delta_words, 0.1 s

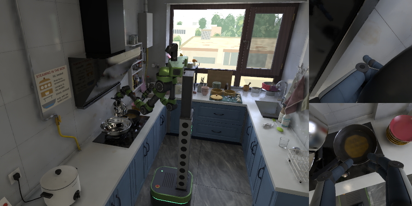R -173 950 2358, -51 82 26, 46 1 89, 34, tips 0 -26 145, 12 25 146, -12 25 147. L -487 835 2195, -93 30 22, 37 82 44, 0, tips 0 14 147, 12 35 60, -12 33 58. Base. Camera 1437, 0 38 92, 100 0 0

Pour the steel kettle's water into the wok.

R right 0 open 1t500500500i500500500m500500500 L right 1 up 2 away 1 tipright 2t500496499i500469463m500451462 B500500500
